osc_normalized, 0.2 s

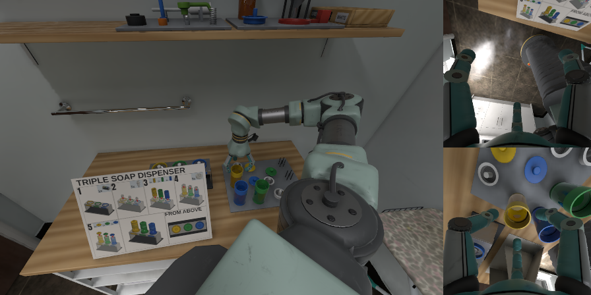R 352 -493 144, 0 0 -100, -74 68 0, 71, tips 0 -44 146, 38 22 146, -38 22 147. L 429 141 483, 0 0 -100, 0 -100 0, 142, tips 0 82 147, 71 -41 147, -71 -41 147. Base. Head -50 41. Camera 79 -66 692, 48 -57 -66, -76 -65 0

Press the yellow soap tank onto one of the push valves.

[0.003, -0.002, -0.116, 0.000, 0.000, 0.000, 0.00, 0.000, 0.000, 0.000, 0.000, 0.000, 0.000, 0.000, 0.000, 0.000, 0.000, 0.000, 0.000, 0.000, 0.000, 0.000, -1.00, 0.000, 0.000, 0.000, 0.000, 0.000, 0.000, 0.000, 0.000, 0.000, 0.000, 0.000, 0.000, 0.000, 0.000]
